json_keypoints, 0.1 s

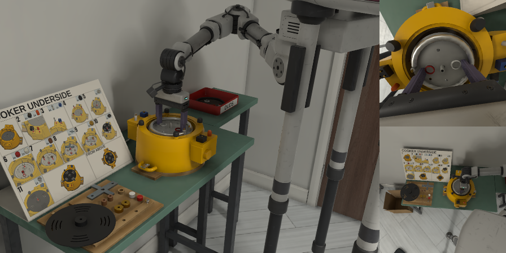R 522 247 891, 0 0 -100, 96 27 0, 87. Base. Camera -462 1044 1447, 68 -61 -41, -65 -76 4
{"arm": {"points": [522.1, 247.7, 1011.2, 470.9, 232.8, 891.1, 574.0, 262.1, 891.3]}, "base": [0.0, 0.0, 0.000]}

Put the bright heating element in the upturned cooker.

{"arm": {"points": [522.1, 247.6, 995.2, 475.7, 234.1, 875.1, 569.2, 260.8, 875.3]}, "base": [-0.1, -0.2, 0.000]}
